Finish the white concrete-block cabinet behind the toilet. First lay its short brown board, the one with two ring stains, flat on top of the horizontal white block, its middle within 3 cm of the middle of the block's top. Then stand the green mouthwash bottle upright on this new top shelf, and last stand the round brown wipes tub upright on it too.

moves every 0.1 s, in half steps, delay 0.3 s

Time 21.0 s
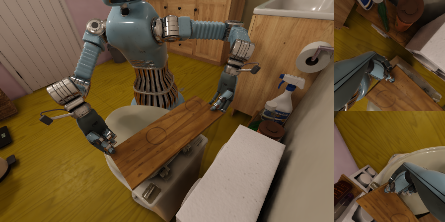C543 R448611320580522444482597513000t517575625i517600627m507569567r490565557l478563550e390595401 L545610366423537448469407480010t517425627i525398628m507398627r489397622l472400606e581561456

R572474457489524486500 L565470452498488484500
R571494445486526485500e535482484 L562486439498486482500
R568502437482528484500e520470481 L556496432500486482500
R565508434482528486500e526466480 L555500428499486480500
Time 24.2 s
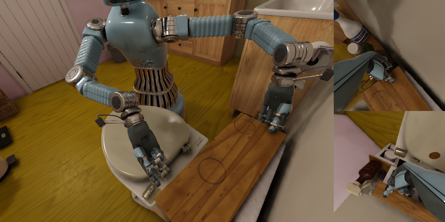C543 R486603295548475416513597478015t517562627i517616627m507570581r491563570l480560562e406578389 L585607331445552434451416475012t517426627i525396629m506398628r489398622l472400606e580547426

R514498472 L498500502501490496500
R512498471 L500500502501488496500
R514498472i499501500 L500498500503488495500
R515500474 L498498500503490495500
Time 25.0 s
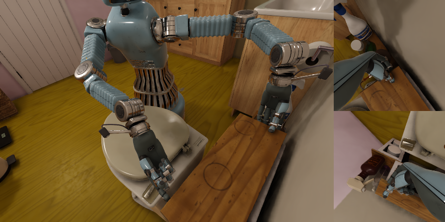C543 R492602284548473417514596477015t517561627i516616628m506570581r491563571l479561563e419574388 L585607332453552429454416470012t517426627i525396629m506398627r489398622l473400606e580547427

hold
hold
hold
hold
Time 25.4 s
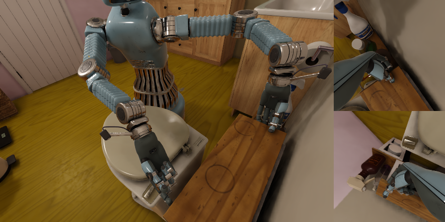C543 R493602282548473417514596477016t517561627i516617628m506570581r491563571l479561563e423572388 L585607332454552428455417469012t517426627i525396629m506398627r489398622l473400606e580547427

hold
R498498500
hold
hold
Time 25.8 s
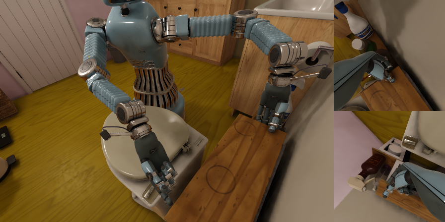C543 R493602282548473417514596477016t517561627i516617628m506570581r491563571l479561563e423572388 L585607332454552428455417469012t517426627i525396629m506398627r489398622l473400606e580547427

hold
R489498517 L500500502t500494498i499509496m500504498r500501500
R479498535 Lt499500500i500499500m500501500r500501500
R471498552 L501500504t500503500i500498500m500498500r500498500l500498500
R467496563 L501498504t500504500i500496500m500496500r500495500l500495500
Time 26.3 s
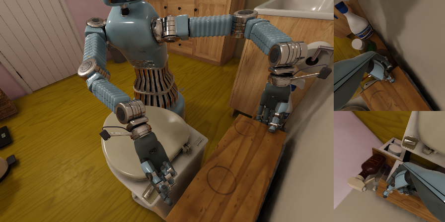C543 R493602282548473417514596477016t517561627i516617628m506570581r491563571l479561563e423572388 L585607332455552428455416469012t517426627i525396629m506398627r489398622l473401606e580547427

R467494569 L499496504503498497500t500506501i500491499m500491499r500490500l500484500
R467492571 L499492506505500495500t500516499i500482498m500482500r500478500l500479502
R467490571 L503484514506500492500t500520500i500477498m500477500r500481501l500474500
R467490571 L504478519508500492500t500515500i500485499r500485500
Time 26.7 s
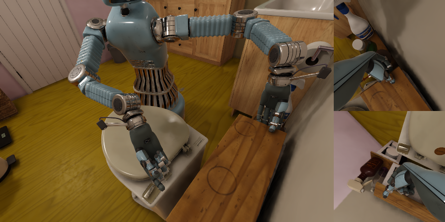C543 R487601293548473417514596477016t517561627i516617628m506570581r491563571l479561563e408578389 L585607332455553428454417468018t517429627i525393629m507396628r489396623l473399606e580547428

R469490571e446518523 L503470524508500492500t499510501r500492499l499490498e499486506
R472490568e452514523 L501464524508500492500t500503500
R476492557e464512521 L503464530507498486500t500500499
R481494543e473510514 L506468537507498478500t500499499l500499500
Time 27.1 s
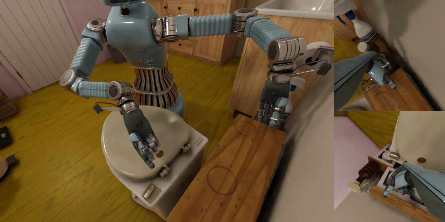C543 R480600309548473417514596477016t517561627i516617628m506570581r491563571l479561563e394584394 L586604335458558430450421464060t517448629i525371628m507373628r489374623l473371607e580545428

R489496523e485506507 L511472549510498471500
Re497502503 L515472558511498467500
R500498502 L516472562510498465500
L516476560510498465500
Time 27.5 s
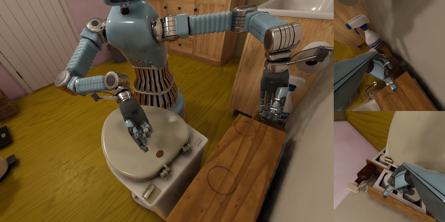C543 R475598321548473417514596477016t517561627i516617628m506570581r491563571l479561563e385587398 L588597342466567434442430459064t516452628i525370628m507371628r489370622l472368606e581543431

L514480554510498465500
L511484549510498465500
L509488547510498465500
L508490545510498465500
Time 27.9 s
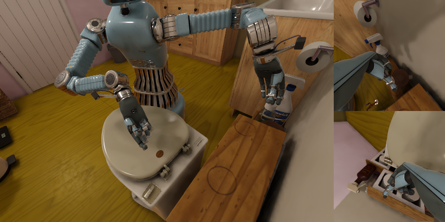C543 R474598322548473417514596477016t517561627i516617628m506570581r491563571l479561563e385587399 L592591356487578439427451453064t516451628i525370628m507371628r489370622l472367606e581541438

L509494539510496465500
L510502533510496465500
L511516528509498469500
L514528524508498473500e498502484
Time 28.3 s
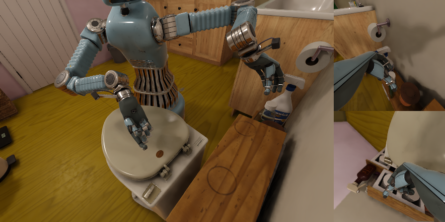C543 R474598322548473417514596477016t517561627i516617628m506570581r491563571l479561563e385587399 L596589367510583445417477449064t516451628i525370628m507371628r489370622l472367606e581539442

L514540509506498480500e501516477
L511544495504498489500e500520471
L507526494e500512482
hold
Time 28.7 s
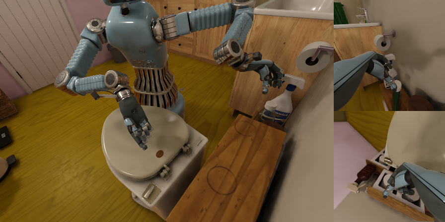C543 R474598322548473417514596477016t517561627i516617628m506570581r491563571l479561563e385587399 L599592373532582452415501447064t516451628i525370628m507371628r489370622l472367606e581537439

L498498502500500500500
hold
hold
hold
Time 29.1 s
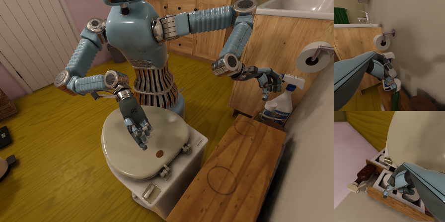C543 R474598322548473417514596477016t517561627i516617628m506570581r491563571l479561563e385587399 L601598372536581453416506446064t516451628i525370628m507371628r489370622l472367606e581540435

L505520495t500495500i500505500m500505500r500505500l500505500e501518496
L510540490e502534489
L509548488t500495500m500505500r500505500l500505500e501542487
L508546488t500495500i500505500m500505500r500505500l500505500e502538489
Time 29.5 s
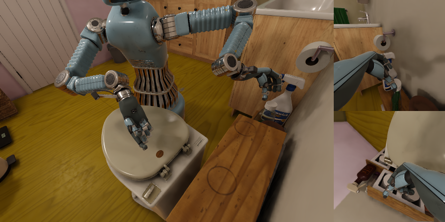C543 R474598322548473417514596477016t517561627i516617628m506570581r491563571l479561563e385587399 L601598373536581453416507446064t516451628i525370628m507371628r489370622l472367606e581540435

L508536490t500496500i500505500m500505500r500505500l500505500e500528492
L505524495t500496500i500505500m500505500r500505500l500505500e502518498
L502512498t500496500i500505500m500505500r500505500l500505500
L502504500i500505500m500505500r500505500l500505500
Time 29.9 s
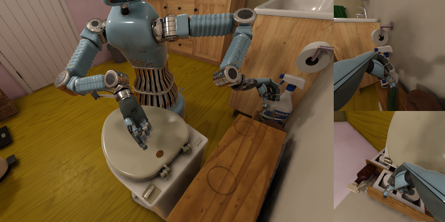C543 R474598322548473417514596477016t517561627i516617628m506570581r491563571l479561563e385587398 L603609370536581453416507446051t516445628i525377628m507378628r489377622l473374606e581548432

L500502500t500500499i500505500m500505500r500505500l500505500
L500502500t500502500i500500499m500500499r500505500l500505500
L500500500t500495499i499504499m500502499r500504500
L500494500t500486499i499508499m500504499
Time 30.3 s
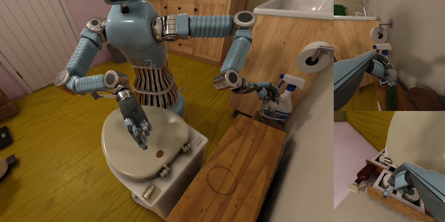C543 R474598322548473417514596477016t517561627i516617628m506570581r491563571l479561563e385586399 L604611369536581453416507446042t516441628i525383628m507383628r489383622l473381606e581550431

L500480500t501480498i499512499m500507499
L500462500t501483498i499512498
L498440500500502500500t502484497i499515497m500510498r500503500l500503500
L498420502500504500500t502482496i499519497m500514498r500507500l500507500
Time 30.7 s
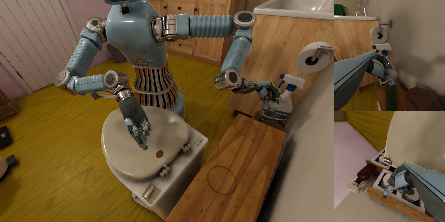C543 R474598322548473417514596477016t517561627i516617628m506570581r491563571l479561563e385586399 L604611369536581453416506446037t516438627i525384627m507384627r489388622l473385606e581550432

L498406502500514500500
L500398502500526500500e504486563
L503392503498530498500e501484569
L500386502497530497500e497488558
